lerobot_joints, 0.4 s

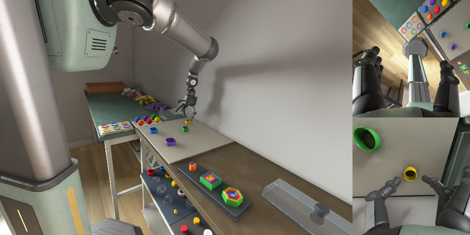R joints 70 36 -90 58 -70 -6 60, 611 -317 58, 1 4 -100, 64 77 4, 46, tips 0 -33 145, 23 103 129, 0 31 147, -23 99 132. L joints 140 31 -111 127 -68 37 -84, 395 116 441, 0 0 -100, 0 -100 0, 126, tips 0 76 145, 23 -74 147, 0 -74 147, -23 -74 147. Torso joints 853. Camera -372 -467 435, 91 21 -36, 24 -97 4
{"right_j1.pos": 69.6, "right_j2.pos": 35.8, "right_j3.pos": -89.6, "right_j4.pos": 58.1, "right_j5.pos": -69.8, "right_j6.pos": -6.2, "right_j7.pos": 60.5, "right_grip.pos": 36, "right_thumb_x.pos": 0.0, "right_thumb_y.pos": -32.5, "right_thumb_z.pos": 144.6, "right_index_x.pos": 23.0, "right_index_y.pos": 102.5, "right_index_z.pos": 128.9, "right_middle_x.pos": 0.0, "right_middle_y.pos": 31.2, "right_middle_z.pos": 146.9, "right_ring_x.pos": -23.0, "right_ring_y.pos": 99.3, "right_ring_z.pos": 132.1, "left_j1.pos": 140.0, "left_j2.pos": 30.8, "left_j3.pos": -111.4, "left_j4.pos": 127.3, "left_j5.pos": -68.4, "left_j6.pos": 37.0, "left_j7.pos": -84.5, "left_grip.pos": 100, "left_thumb_x.pos": 0.0, "left_thumb_y.pos": 75.7, "left_thumb_z.pos": 144.9, "left_index_x.pos": 23.0, "left_index_y.pos": -74.0, "left_index_z.pos": 146.6, "left_middle_x.pos": 0.0, "left_middle_y.pos": -74.0, "left_middle_z.pos": 146.6, "left_ring_x.pos": -23.0, "left_ring_y.pos": -74.0, "left_ring_z.pos": 146.6, "t1.pos": 853.4}

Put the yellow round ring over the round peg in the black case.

{"right_j1.pos": 69.4, "right_j2.pos": 35.7, "right_j3.pos": -89.6, "right_j4.pos": 58.0, "right_j5.pos": -69.4, "right_j6.pos": -6.4, "right_j7.pos": 60.4, "right_grip.pos": 37, "right_thumb_x.pos": 0.0, "right_thumb_y.pos": -32.6, "right_thumb_z.pos": 144.5, "right_index_x.pos": 23.0, "right_index_y.pos": 102.6, "right_index_z.pos": 128.8, "right_middle_x.pos": 0.0, "right_middle_y.pos": 31.2, "right_middle_z.pos": 146.9, "right_ring_x.pos": -23.0, "right_ring_y.pos": 103.3, "right_ring_z.pos": 128.1, "left_j1.pos": 140.0, "left_j2.pos": 30.8, "left_j3.pos": -111.4, "left_j4.pos": 127.2, "left_j5.pos": -68.4, "left_j6.pos": 37.0, "left_j7.pos": -84.5, "left_grip.pos": 100, "left_thumb_x.pos": 0.0, "left_thumb_y.pos": 75.7, "left_thumb_z.pos": 144.9, "left_index_x.pos": 23.0, "left_index_y.pos": -74.0, "left_index_z.pos": 146.6, "left_middle_x.pos": 0.0, "left_middle_y.pos": -74.0, "left_middle_z.pos": 146.6, "left_ring_x.pos": -23.0, "left_ring_y.pos": -74.0, "left_ring_z.pos": 146.6, "t1.pos": 853.5}
